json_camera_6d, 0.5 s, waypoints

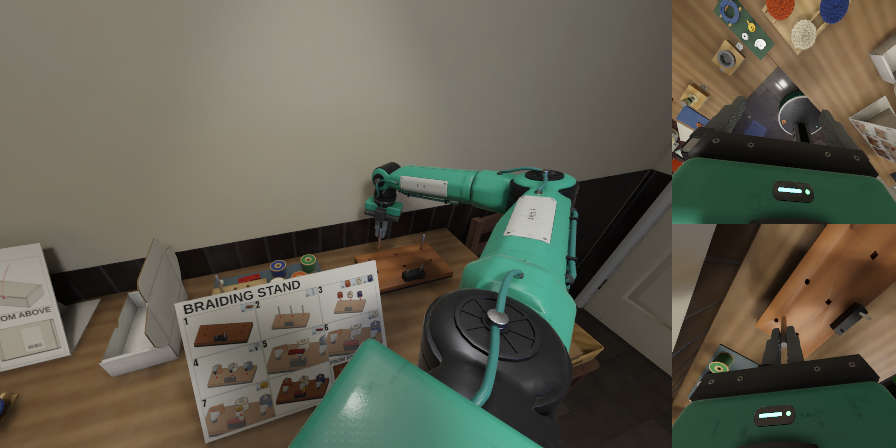R 151 30 889, 0 82 57, 91 24 -34, 9. L -658 258 162, 0 82 57, 60 -46 66, 110. Base. Head -53 35. Camera 681, 0 -82 -58
{"right": {"position": [0.151, 0.030, 0.889], "rotation": [0.416, -0.522, 0.745, 0.909, 0.241, -0.339], "gripper": 0.009}, "left": {"position": [-0.658, 0.258, 0.162], "rotation": [-0.801, -0.344, 0.490, 0.599, -0.460, 0.656], "gripper": 0.110}, "base": [0.000, 0.000, 0.000], "head": [-0.927, 0.611]}

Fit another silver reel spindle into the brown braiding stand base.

{"right": {"position": [0.220, 0.040, 0.919], "rotation": [0.417, -0.525, 0.742, 0.909, 0.241, -0.340], "gripper": 0.000}, "left": {"position": [-0.658, 0.258, 0.162], "rotation": [-0.801, -0.344, 0.490, 0.599, -0.460, 0.655], "gripper": 0.110}, "base": [0.000, 0.000, 0.000], "head": [-0.926, 0.611]}
